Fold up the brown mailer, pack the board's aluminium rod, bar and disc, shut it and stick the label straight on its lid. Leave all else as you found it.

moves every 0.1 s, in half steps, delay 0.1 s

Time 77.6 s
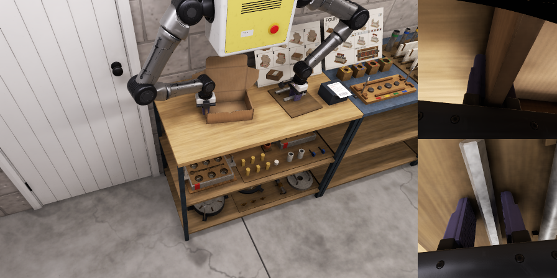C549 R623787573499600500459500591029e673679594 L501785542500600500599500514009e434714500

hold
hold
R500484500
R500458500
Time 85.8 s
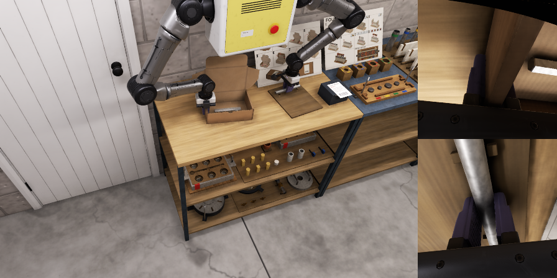C549 R615786589500600500459500591019e670680599 L501785542500600500599500514009e434714500

R500446502
R502430502
R502430500
R500454500
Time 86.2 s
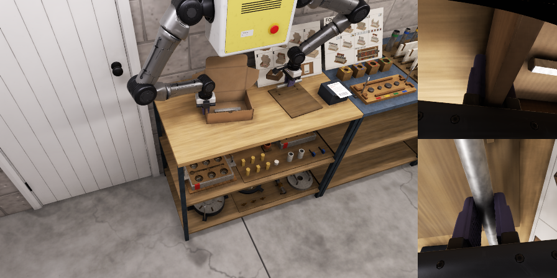C549 R616774589500600500459500591019e674673600 L500785542500600500599500514009e434714500

hold
hold
hold
R489492467504504501500
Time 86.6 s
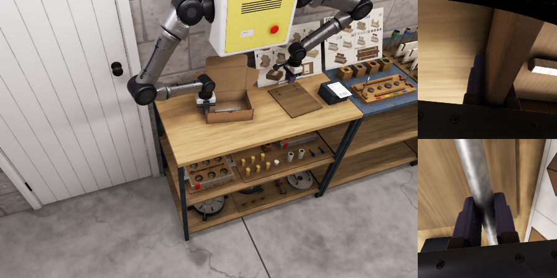C549 R615771589500600500459500591019e675669600 L501785542500600500599500514009e434714500

R477484433506506503500
R463478406510508503500e493540477
R452474398512510502500
R436474398515512504500
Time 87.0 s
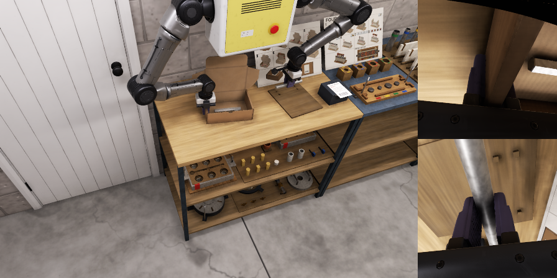C549 R610767575498600506464494593019e675674596 L501785542500600500599500514009e434714500

R423476406515514504500
R403482426515514504500
R390488448513512504500
R381492468513510504500e412610445
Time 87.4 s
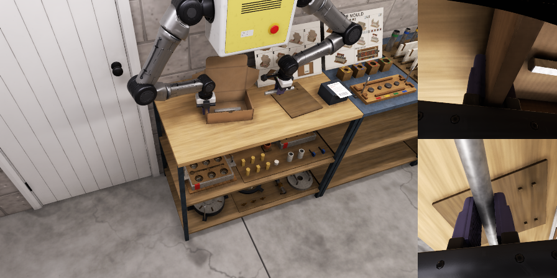C549 R591763556496598517473482595019e667694584 L501785542500600500599500514009e434714500

R376492481513510504500e398602449
R374494491513510504500e389592453
R374496497510510503500e385580457
R377496503508508503500e384566465
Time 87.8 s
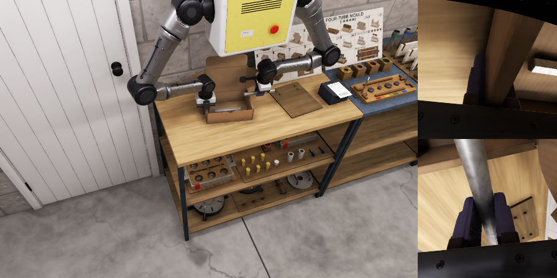C549 R565761553495596527481473594019e646716573 L501785542500600500599500514009e434714500

R384500508508506503500e390552475
R395510516506506503500e401538485
R408524521506504503500e415526495
R426542520504502501500
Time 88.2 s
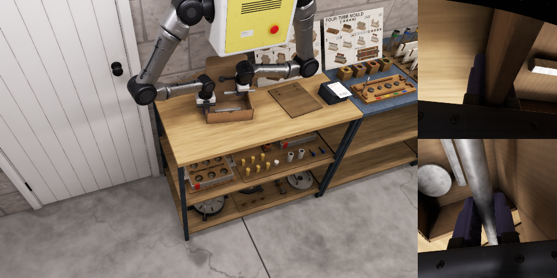C549 R541763555495595532487468594019e622728567 L501785542500600500599500514009e434714500

R446556517502502502500
R469566510
R486568504
R494558501
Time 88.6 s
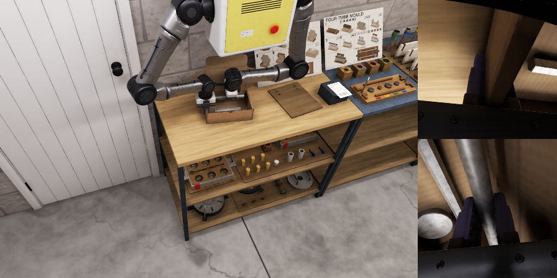C549 R530775558495594534488466593019e611731567 L500785542500600500599500514009e434714500

R496542501
R494534499
R492532499500500500510
R494520499500500500508
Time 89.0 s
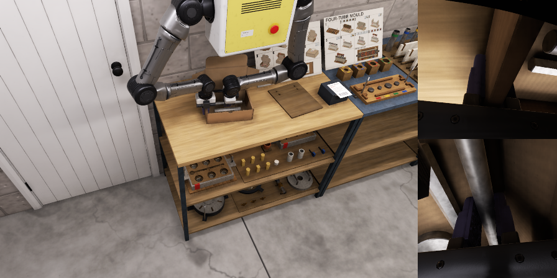C549 R529785558495594534488466593019e609731566 L500785542500600500599500514009e434714500

hold
hold
hold
hold
